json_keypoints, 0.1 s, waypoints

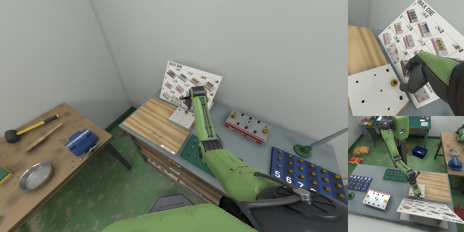R 673 -198 104, 0 0 -100, 99 -11 0, 33, tips 15 23 124, 24 71 125, 6 71 125, -10 40 66. Base. Camera 126 -12 675, 63 -10 -77, -15 -99 0
{"arm": {"points": [673.5, -197.9, 223.7, 646.8, -195.3, 103.7, 699.7, -201.4, 103.7], "thumb": [14.7, 22.7, 124.2], "index": [24.0, 70.7, 125.5], "middle": [6.3, 71.2, 125.1], "ring": [-9.9, 40.3, 65.7]}, "base": [0.0, 0.0, 0.000]}

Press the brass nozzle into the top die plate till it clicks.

{"arm": {"points": [673.6, -197.9, 223.2, 647.3, -195.4, 103.1, 700.5, -201.8, 103.3], "thumb": [14.6, 22.3, 124.1], "index": [24.0, 70.8, 125.5], "middle": [6.2, 71.2, 125.1], "ring": [-9.9, 40.3, 65.8]}}
